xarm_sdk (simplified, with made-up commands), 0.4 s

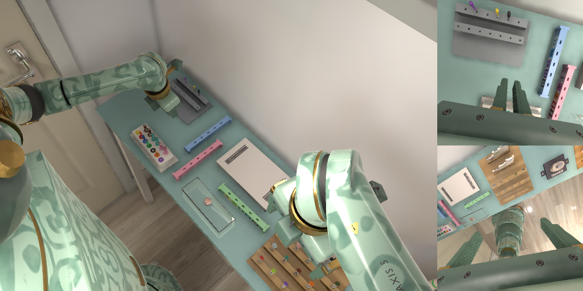R 397 -107 368, 0 0 -100, 0 -100 0, 110. L 391 416 77, 20 3 -98, 21 -98 1, 11. Base. Camera 211 -182 932, 25 43 -87, 88 -48 1
right.set_servo_cartesian([397.5, -106.6, 367.8, 180.0, 0.2, 0.0])
right.set_gripper_position(850)
left.set_servo_cartesian([391.5, 415.5, 77.4, 179.3, -11.6, 12.1])
left.set_gripper_position(87)
base.move(0.0, 0.0, 0.0)

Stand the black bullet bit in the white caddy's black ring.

right.set_servo_cartesian([397.6, -106.7, 367.5, 180.0, 0.2, 0.0])
left.set_servo_cartesian([473.0, 453.4, 77.8, 179.3, -11.9, 12.9])
base.move(-0.1, 0.0, 0.0)
